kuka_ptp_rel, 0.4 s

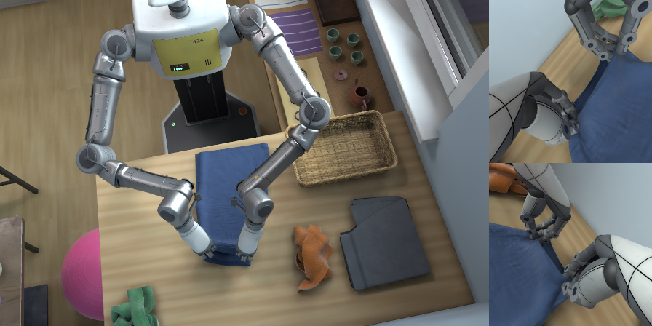R joints 60 35 -55 91 47 -66 36, 753 -66 74, 1 0 -100, 88 47 1, 0, tips 19 49 131, 26 65 136, 7 61 135, -11 57 131. L joints 73 38 -81 83 57 -46 43, 780 65 37, 0 0 -100, -87 49 0, 0, tips 18 -48 131, 25 -63 135, 6 -60 135, -11 -57 131. Torso joints 664. Base. Camera 1078 62 1534, -38 4 -92, 19 98 -4

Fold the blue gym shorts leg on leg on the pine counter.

R: PTP_REL {A1 0.00, A2 0.03, A3 0.02, A4 0.07, A5 0.00, A6 -0.04, A7 0.03}
R: SET_thumb({thumb_x 0.1, thumb_y 0.9, thumb_z -0.4})
R: SET_index({index_x 0.0, index_y -1.0, index_z -0.3})
R: SET_ring({ring_x 0.0, ring_y -1.3, ring_z 0.0})
L: PTP_REL {A1 -0.11, A2 -1.02, A3 0.24, A4 -2.03, A5 0.25, A6 1.30, A7 -1.11}
L: GRIP(12.3)
L: SET_thumb({thumb_x -2.1, thumb_y 22.0, thumb_z 6.5})
L: SET_index({index_x 1.5, index_y -12.0, index_z 3.7})
L: SET_middle({middle_x 0.2, middle_y -9.1, middle_z 2.6})
L: SET_ring({ring_x 0.0, ring_y -8.6, ring_z 0.0})
